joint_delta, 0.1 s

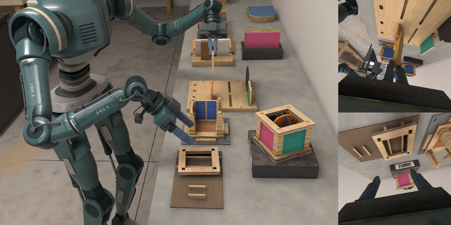R joints 30 38 -29 109 41 -71 14, 553 -197 131, 63 28 -73, -40 92 0, 82. L joints 18 43 6 105 86 -97 -49, 447 290 180, 24 -66 -71, 94 35 -1, 7. Torso joints 486. Base. Camera 945 -1049 758, -41 76 -51, 90 44 -6

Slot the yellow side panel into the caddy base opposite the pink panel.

R500500500500501500500500 L578455426505458506562493 B500500500
